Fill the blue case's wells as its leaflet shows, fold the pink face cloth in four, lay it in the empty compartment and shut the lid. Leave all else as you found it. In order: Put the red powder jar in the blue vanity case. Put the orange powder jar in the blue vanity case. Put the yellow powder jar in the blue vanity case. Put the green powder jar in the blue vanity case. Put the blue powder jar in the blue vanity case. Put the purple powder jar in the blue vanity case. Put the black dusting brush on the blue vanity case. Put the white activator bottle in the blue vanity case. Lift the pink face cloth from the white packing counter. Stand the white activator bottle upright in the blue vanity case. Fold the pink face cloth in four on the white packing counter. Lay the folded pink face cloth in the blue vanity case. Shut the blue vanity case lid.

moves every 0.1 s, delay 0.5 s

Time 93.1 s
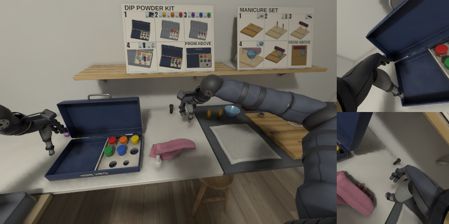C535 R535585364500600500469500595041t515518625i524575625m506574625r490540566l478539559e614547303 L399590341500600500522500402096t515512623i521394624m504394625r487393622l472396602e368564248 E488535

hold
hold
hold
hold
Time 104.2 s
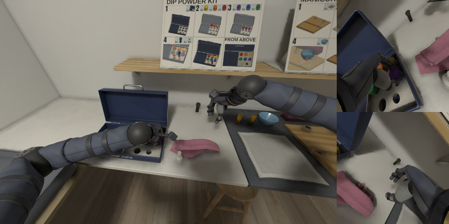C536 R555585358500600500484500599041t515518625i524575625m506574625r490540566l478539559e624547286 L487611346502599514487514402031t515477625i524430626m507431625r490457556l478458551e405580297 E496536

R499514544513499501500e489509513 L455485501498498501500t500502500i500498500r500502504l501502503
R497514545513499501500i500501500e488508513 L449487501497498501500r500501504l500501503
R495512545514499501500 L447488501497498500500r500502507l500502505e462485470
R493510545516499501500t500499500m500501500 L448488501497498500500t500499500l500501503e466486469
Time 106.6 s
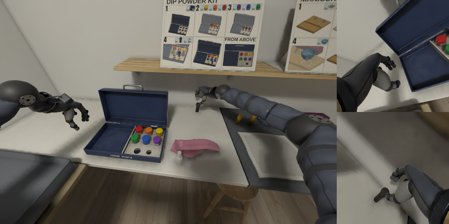C536 R552597420489591539476459588045t515517625i524577625m506577625r490540566l478539559e599558308 L405585346500600500499500400041t515481625i524425626m507425626r490460566l478461560e367562256 E496536

R500512500
R500507500
hold
hold
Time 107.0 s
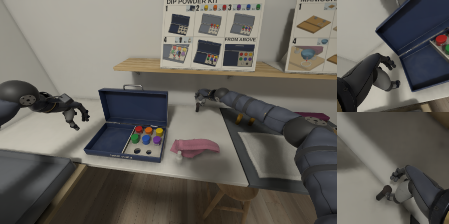C536 R552604420489591539476459588044t515518625i523577625m506577625r490540566l478539559e599562309 L405585346500600500499500400041t515481625i524425626m507425626r490460566l478461560e367562256 E496536

Rt500505500i500496500m500496500
Ri500495500m500495500
Rt500506500i500495500m500495500
Rt500505500i500495500m500495500
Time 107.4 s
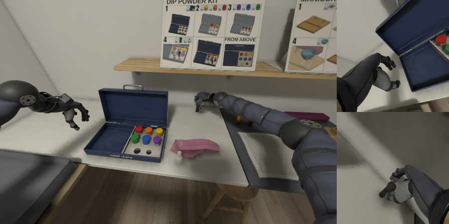C536 R552607420489591539476459588043t515518625i523576625m506575625r490540566l478539559e598563309 L405585346500600500499500400041t515481625i524425626m507425626r490460566l478461560e367562256 E496536

Rt500505500i500495500m500495500
Rt500505500i500495500m500495500
Rt500501500i500495500m501500500
Rt500505498i500498499m500499499
Rt501512497i499497499m500496498r500500498l501500498
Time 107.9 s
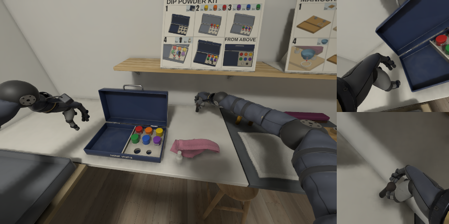C536 R552607420489591539476459588033t515523625i523571625m506570625r490540566l478539559e598563309 L405585346500600500499500400041t515481625i524425626m507425626r490460566l478461560e367562256 E496536

Rt501515496i499496498m499494498r500500497
R500498499t501511498m500495499r500500497l501500497
R499489498r500500497
R497480495i500494499m500495498r500500497l500500498e505489498
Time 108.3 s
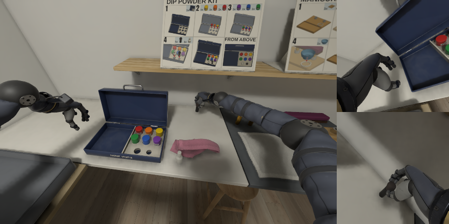C536 R552607420489591539476459588027t515525625i524566626m507567626r490540566l478539559e598563309 L405585346500600500499500400041t515481625i524425626m507425626r490460566l478461560e367562256 E496536

R488477483t501511497r500500497l500500498e511487495
R479479470500499500500r500500497l500500498 Le499498498
R473480463t501513497r500500497l500501498
R471480460t502514496i499494498m500494498l500501498
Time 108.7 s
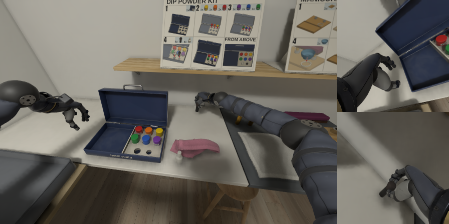C536 R552607420490591539476460588025t515527624i523567625m506567625r490540563l479539557e599563308 L405585346500600500499500400041t515481625i524425626m507425626r490460566l478461560e367562256 E496536

R469484459t502515496i498493498m500493498r500501498l500501498
R467487459l500501498
R466491459
R466494458499501500500r499501499l500501499e496498503
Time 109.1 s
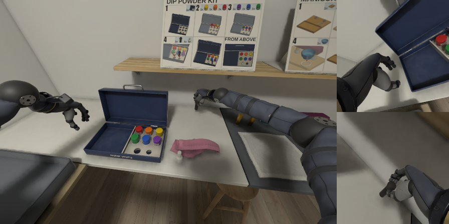C536 R547599413489591539475459588025t515527624i524566625m506566625r490540560l479540554e603559306 L405585346500600499499500400041t515481625i524425626m507425626r490460566l478461560e367561255 E496536

R465494458e492497506
R465494459500501500500e490498507 Le500502500
R465496459r500502499e488498509
R465496459
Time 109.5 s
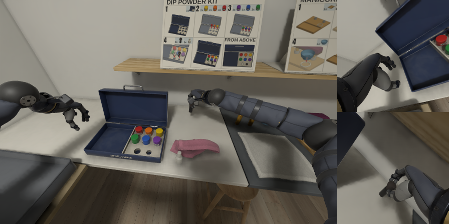C536 R532591394489591540475459588024t515527624i523567625m506566625r491541557l478541552e608558303 L405585346500600500499500400041t515481625i524425626m507425626r490460566l478461560e367561255 E496536

R465497459
R465496460
R464498460499499500500e471496516
R464500460 Le499497498
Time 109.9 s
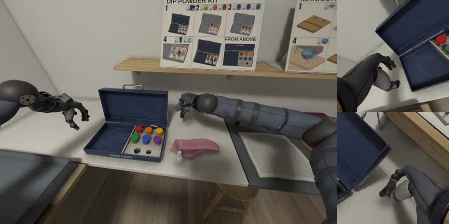C536 R517588375490591540477459588024t515527624i523567625m506566625r490542556l478542551e603557306 L405585346500600500499500400041t515481625i524425626m507425626r490460566l478461560e367562256 E496536

R464503460
R463505461
R464508464
R468509468
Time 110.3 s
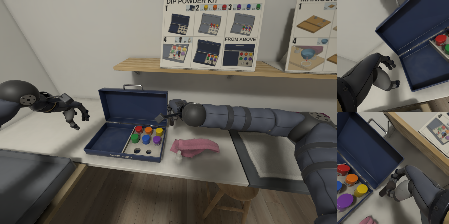C536 R502587358489591540477459588024t515527624i523567625m506566625r490543556l478542551e593556312 L405585346500600500499500400041t515481625i524425626m507425626r490460566l478461560e367562256 E496536

R479511478
R489512488e484505502
R497508495e495500501
Re498498500
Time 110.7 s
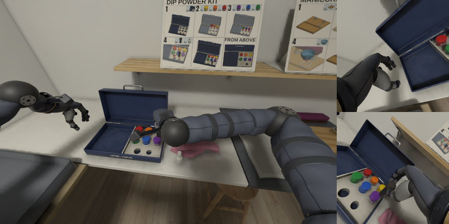C536 R486588341489591539476459588024t515527624i523567625m506566625r490543556l478542551e575558318 L405585346500600500499500400041t515481625i524425626m507425626r490460566l478461560e367561255 E496536

R500500500
hold
hold
hold
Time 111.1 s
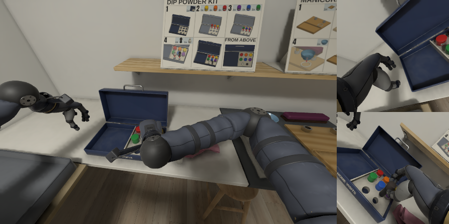C536 R479593333489591539476459588024t515527624i523567625m506566625r490543556l478542551e566560319 L405585346500600500499500400041t515481625i524425626m507425626r490460566l478461560e367561256 E496536

hold
Rt500514496
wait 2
R501506500
R502513499
R502516499
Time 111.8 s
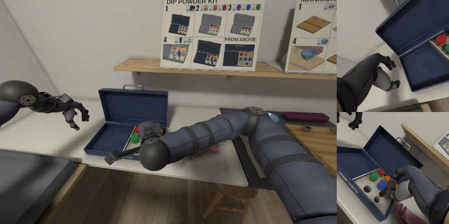C536 R478593332489591539476459588024t515527624i523567625m506566625r490543556l478542551e566559319 L405585346500600500499500400041t515481625i524425626m507425626r490460566l478461560e367561255 E496536

R501515499
R500511500
R500509500
R500509499
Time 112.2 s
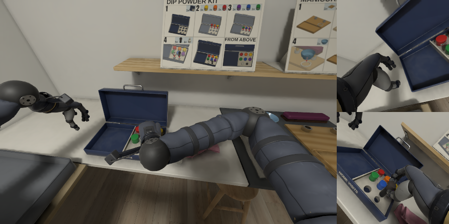C536 R479595332489591539476459588024t515527624i523566625m506566625r490543556l478542551e566561319 L405585346500600500499500400041t515481625i524425626m507425626r490460566l478461560e367561256 E496536

R501510499
R500510500
R500509500
R500505500
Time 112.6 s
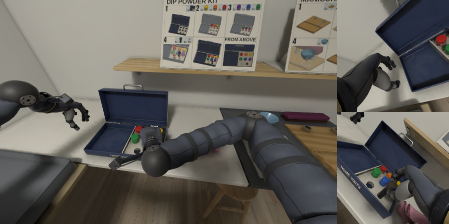C536 R479600332489591539476459588024t515527624i523566625m506566625r490543556l478542551e566564319 L405585346500600500499500400041t515481625i524425626m507425626r490460566l478461560e367561255 E496536

hold
hold
Rt501511497i500495499m499495498
R500500500t500504499i500498499m500498499
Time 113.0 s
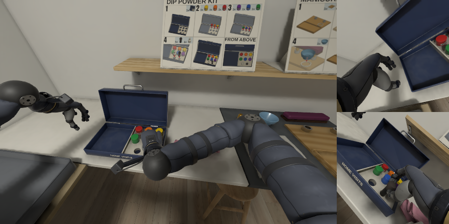C536 R479605332489591539476459588024t515527624i523566625m506566625r490543556l478542551e566567319 L405585346500600500499500400041t515481625i524425626m507425626r490460566l478461560e367561255 E496536

Rt500499500i500501500m500501500
Rt500498500i500502500m501502500
Rt500497500i500504500m500503500
Rm500503500
Rt500498500i500501500r500499501l500499501
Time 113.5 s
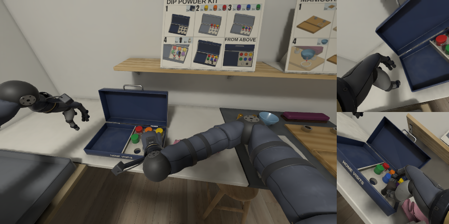C536 R479606332489591539476459588025t515527624i524567625m506566625r490543556l478542551e566567319 L405585346500600500499500400041t515481625i524425626m507425626r490460566l478461560e367561255 E496536

Ri500501500r500499502
R500498500m500501500r500498506l501498505 L501500500
R501489500r500499504l501499503e500491501 L509499498
R504481500r500499506l501499506e503487501 L519499496500501500500t500499500i500501500m500501500
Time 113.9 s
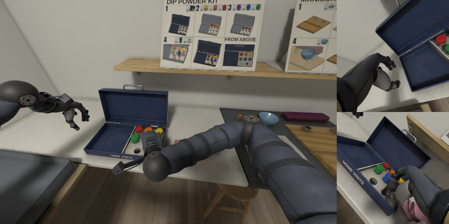C536 R479606332489591539476459588032t514524624i524570625m506570625r490543556l478542551e566567319 L405585346500600500499500400041t515481625i524425626m507425626r490460566l478461560e367561255 E496536

R517481503497500499500r500499505e519485499 L534501493
R532485507493501498500t501500500r500499503l500499504 L546503490500501500500i500501500
R544489510491502497500r500500502 L553503489500502500500i500501500
R549491512492502497500 L554503490500502500500t500499500i500501500m500501500
R550492514493503498500e552490481 L553504489500502500500e515502529
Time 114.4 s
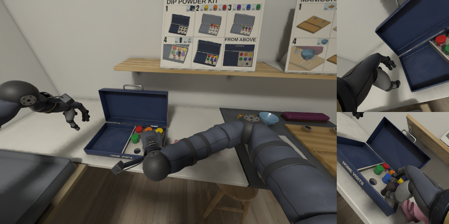C536 R479603332489591539476459588034t514523624i524571625m506571625r490541561l479540555e567564319 L408585346500600500499500400041t515481625i524425626m507425626r490460566l478461560e368561257 E496536

R550491516495503499500e551489477 L553504489500502500500t500498500i500501500e519501532
R549490517496503499500e548491475 L553503489m500501500e522502534
R549491517495503499500e545493472 L553503489500502500500t499498500i500502500
R550492517494503499500e541495470 L553504489t499499500i500501500m500501500
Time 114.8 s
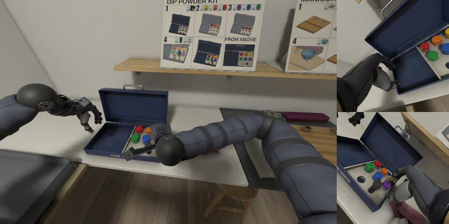C536 R494597335493595530477469592034t515523624i524571625m506571625r490540565l478539560e585560315 L427586342500600500496500400039t516480625i524426626m507426626r490460566l478461560e371563266 E496536

R550490517494502499500 L553504489500502500500i500501500m500501500
R549490516494501499500 L553504489
R549490516494501499500 L552503489500501500500t500499500i500501500m500501500
R549491516493501499500 L552504489500502500500
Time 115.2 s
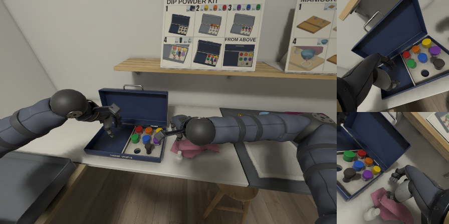C536 R515593342496597523480477595034t515523624i524571625m506571625r490540566l478539560e606556304 L450588337500600500494500400036t516479625i524427626m507427625r490460566l478461560e381564280 E496536

R549492516493501499500e519493476 L552504489i500501500m500501500e547498528
R549492516494501499500e515494479 L553504489500502500500m500501500e547489525
R547493516494501499500e512497482 L552503489t500499500i500501500m500501500e545483521
R537496512495501499500 L549503489500502499500m500501500e544485516
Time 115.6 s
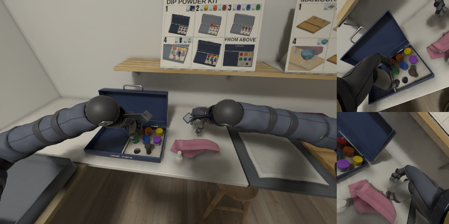C536 R534590348498599515482485597034t515523624i524571625m506571625r490540566l478539560e618555294 L471589333500600500492500400035t515478625i524429626m507428625r490460566l478461560e393565292 E496536

R524497509497500499500 L544504491e538481512
R511498505 L529508494e525481507
R503499501 L514511497e512484502
L504508498e504491500
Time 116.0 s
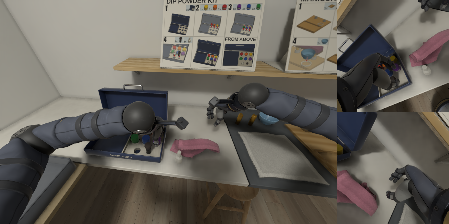C536 R556586354499600505484495599034t515523624i524571625m506571625r490540566l478539560e626553282 L493591329499600500490500401033t515477625i524430626m506429625r490460566l478461560e413563305 E496536

Le499499500
hold
hold
hold
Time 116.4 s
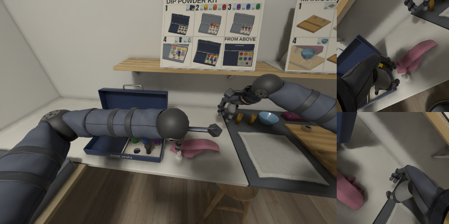C536 R567585358500600500484500599034t515523624i524571625m506571625r490540566l478539560e628552279 L511593325500600500488500401031t515477625i524430626m506430625r490460566l478461560e428555310 E496536

hold
L500507500t500499500i500501500m500501500
L500514500t500497500
L500519500t500498500i500501500m500501500
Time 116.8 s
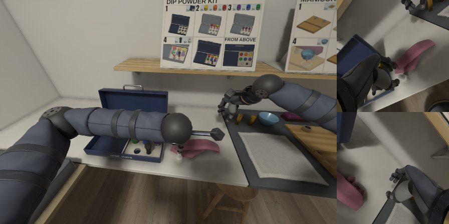C536 R567585358500600500484500599034t515523624i524571625m506571625r490540566l478539560e629553279 L513596325500600500488500401031t515477625i524430626m506430625r490460566l478461560e429554310 E496536

L500519500t500497499i500501500
L500518499t500499500i500501500m500501500
L500515499
L500508500
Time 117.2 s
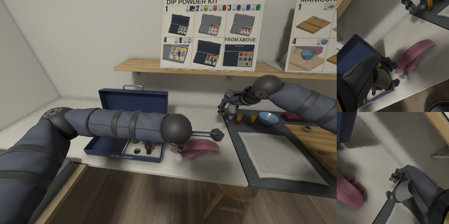C536 R567585358500600500484500599034t515523624i524571625m506571625r490540566l478539560e628553279 L513597325500600500488500401031t515477625i524431626m506430625r490460566l478461560e429554310 E496536

hold
hold
Lt500494500i500505500m500504500
Lm500505500
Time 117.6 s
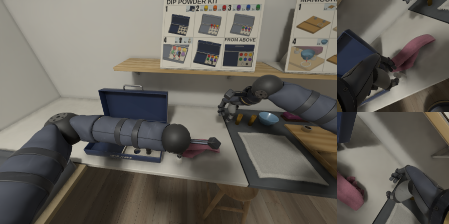C536 R567585358500600500484500599034t515523624i524571625m506571625r490540566l478539560e629553279 L513605324500600500488500401027t515473624i524432626m506432625r490460566l478461560e429559310 E496536

Lt500494500i500506500m500505500
Lt500494500i500506500m500505500
Lt500494500i500506500m500505500
Lt500494500i500506500m500505500
Lt500496498i500502499m500501499
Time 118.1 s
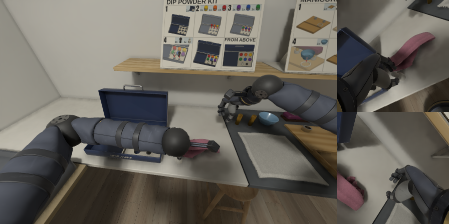C536 R567585358500600500484500599034t515523624i524571625m506571625r490540566l478539560e628553279 L513607324500600500488500401021t515471625i524435626m506434625r490460566l478461560e429560310 E496536

Lt501490496i499504498m500503498r500500499l500500499
Lt501484494i498506497m499505497r500500497l501500497
Lt501484494i498507497m499507497
L500498499t501485495i498508497r500500497l501500497
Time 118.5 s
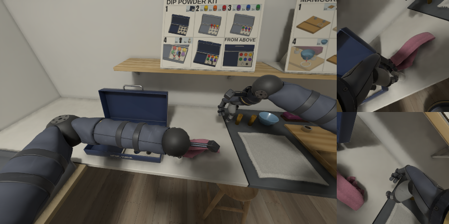C536 R567585358500600500484500599034t515523624i524571625m506571625r490540566l478539560e629553279 L513607325500600500488500401010t515466626i524441626m506440626r490460566l478461560e429560310 E496536

L498489500r500500497
L494478501r500500497l500500498
Re500501500 L481471502e479482496
L468467504500500499500r500500497l500499498e465480491
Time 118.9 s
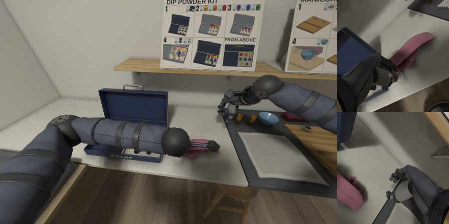C536 R567585358500600500484500599034t515523624i524571625m506571625r490540566l478539560e628553279 L513607324500600500488500401008t515464624i524441625m506440625r490460564l479460558e429560310 E496536

L458467505
L455469505501499499500r500499497l500499498
L453473506503499500500
L451479507503499502500
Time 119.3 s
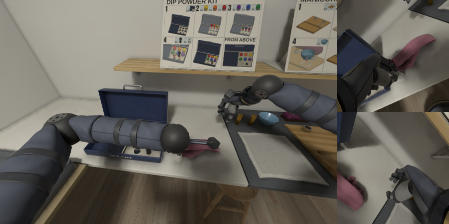C536 R567585358500600500484500599034t515523624i524571625m506571625r490540566l478539560e628553279 L511601325500600500488500401008t515463624i524441625m506440625r490460561l479460555e425556309 E496536

L450492509m500507497r500499499l500499499
L451506513500499501500e456506469
L457522515498501500500
L467531514496502501500r499499499l500500499
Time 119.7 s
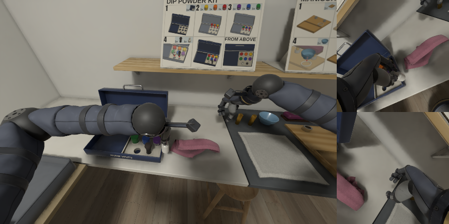C536 R567585358500600500484500599034t515523624i524571625m506571625r490540566l478539560e629553279 L496588327502600501489501401008t515463624i524441625m506440625r490460558l479459553e411551304 E496536

L481531509
L494524503499501500500
L500514500
hold
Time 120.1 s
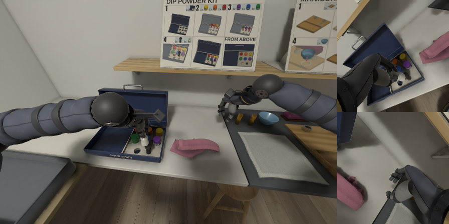C536 R567585358500600500484500599034t515523624i524571625m506571625r490540566l478539560e628553279 L474584331500600504490504401008t515463624i524441625m506440625r490459557l478458552e392551292 E496536

hold
hold
hold
hold
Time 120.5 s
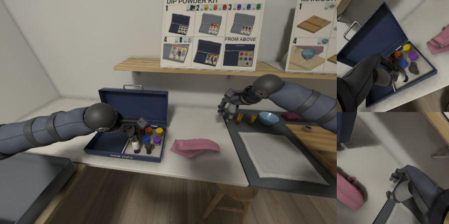C536 R567585358500600500484500599034t515523624i524571625m506571625r490540566l478539560e628553279 L465597334500600500487500401008t515463624i524441625m506440625r490458556l478458551e385558285 E496536

hold
L500501499
L500503499501500500500
L499505499
L499504500501500500500
L500504500502500500500
L500505499
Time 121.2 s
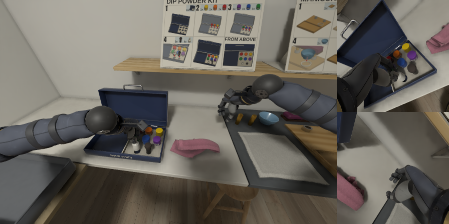C536 R567585358500600500484500599034t515523624i524571625m506571625r490540566l478539560e628553279 L465597335500600500487500401008t515463624i524441625m506440625r490458556l478458551e385558285 E496536

L500508499
L500510499
L500511500
L500510500
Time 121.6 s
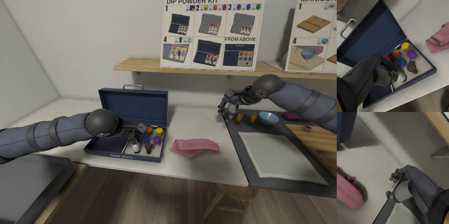C536 R567585358500600500484500599034t515523624i524571625m506571625r490540566l478539560e629553279 L465599334500600502487502401008t515463624i524441625m506440625r490458556l478458551e384560285 E496536

L500506500
hold
hold
R497497498499497499500 Lt501490497i499506498m500506497r500499500
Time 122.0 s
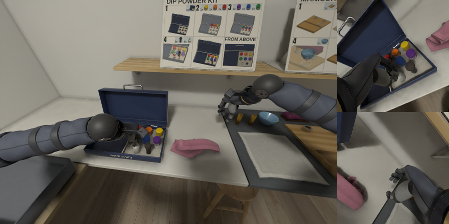C536 R567585358500600500484500599034t515523624i524571625m506571625r490540566l478539560e628553279 L465603334500600503487503401008t515463624i524441625m506440625r490458556l478458551e384562284 E496536

R493493496497493498500 L500499500t500497499i500502499m500502499
R489490493496489496500 L500491500t500501500i500499500m500499500r500501500
R486489491495486495500 L501482501t500502500i500498500m500498500r500501500
R485488490495484494500 L505478507500504500500t500503500i500496500m500496500e504486505
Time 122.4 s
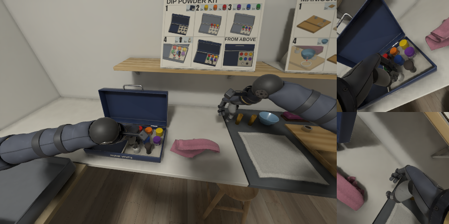C536 R567585358500600500484500599034t515523624i524571625m506571625r490540566l478539560e628553279 L465605334500600503487503401008t515463624i524441625m506440625r490458556l478458551e384563284 E496536

R484488489495483494500 L509477514499508500500
R484489489495483494500 L514479521498512500500t500503500m500498500r500500501l500500501
R484489490495483493500 L516481525498514500500m500501500r500501504l500501501
R484489490495484493500 L514485521499512500500m500501500l501502505
